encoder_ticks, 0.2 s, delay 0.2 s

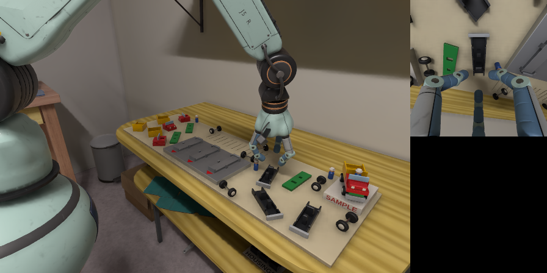R joints 24 37 100 24 29 -122, 510 -199 69, 22 6 -97, 21 97 11, 43, tips 0 -30 147, 25 15 147, -26 15 147. Torso joints 290. Base. Camera -1 -508 384, 59 69 -41, 75 -66 -2
2326,2464,3187,2322,2374,664,43,0,-30,147,25,15,147,-26,15,147,290,0,0,2048

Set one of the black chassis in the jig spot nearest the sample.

2326,2476,3185,2326,2367,659,43,0,-30,147,25,15,147,-25,15,147,290,0,0,2048
